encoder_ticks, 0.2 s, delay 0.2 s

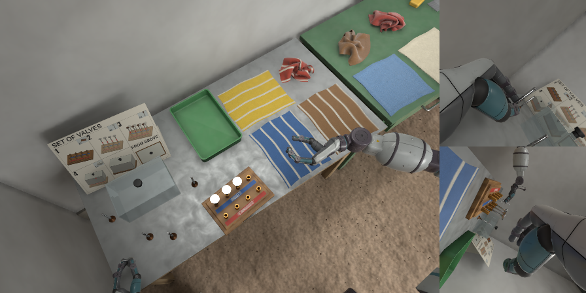R joints 91 69 -60 107 -14 31 2, 798 -222 174, 88 47 -1, -47 88 0, 41, tips 21 27 153, 30 88 155, 6 89 154. L joints 45 29 23 104 31 -37 79, 821 577 99, 89 -42 -15, -43 -90 -6, 3, tips 22 -45 153, 30 -68 155, 6 -68 155. Torso joints 292. Base. Camera 526 261 1268, 37 -20 -91, -58 -81 -6
3081,2833,1367,3260,1894,2398,2071,41,21,27,153,30,88,155,6,89,154,2557,2380,2305,3230,2400,1631,2943,3,22,-45,153,30,-68,155,6,-68,155,292,0,0,2048

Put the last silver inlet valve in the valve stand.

3079,2833,1368,3259,1894,2399,2069,41,21,27,153,30,88,155,6,89,154,2545,2509,2239,3255,2436,1659,2846,0,23,-57,150,30,-61,152,6,-63,153,293,0,0,2048
